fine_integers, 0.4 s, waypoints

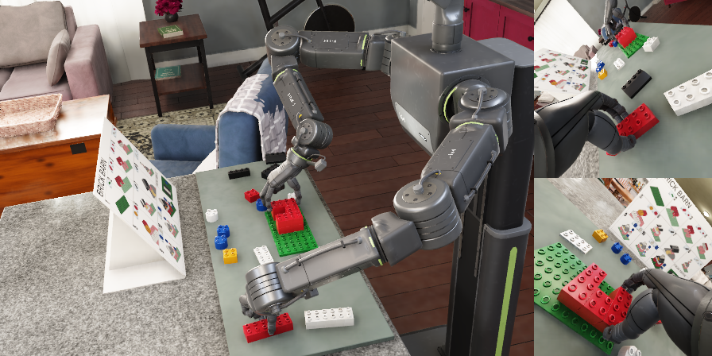R 444 -71 56, -1 0 -100, 100 -2 -1, 62, tips 12 1 104, 20 76 105, 5 76 104, -9 36 47, -18 35 43. L 568 314 34, 0 0 -100, -11 99 0, 26, tips 12 -21 104, 20 -60 105, 5 -60 105, -8 -34 54, -18 -33 49. Base. Camera 671 1156 853, -13 -86 -50, -97 21 -9
44370,-7108,5589,-22455,-21953,123,6188,1232,142,10399,1978,7584,10505,539,7595,10407,-894,3624,4706,-1835,3463,4288,56803,31413,3389,1684,-31336,-11,2632,1248,-2131,10397,1972,-6005,10526,530,-6042,10471,-792,-3401,5381,-1774,-3307,4871,0,0,0

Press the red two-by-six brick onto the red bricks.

45163,-8630,8209,-21857,-22548,139,7497,1236,-490,10399,1983,8301,10506,542,8310,10509,-894,3624,5006,-1735,3263,4488,55733,28648,6268,3386,-31181,1,1058,1661,-5618,8887,1772,-3897,9917,402,-4124,9758,-789,-3401,5034,-1759,-3306,4566,1,1,-2
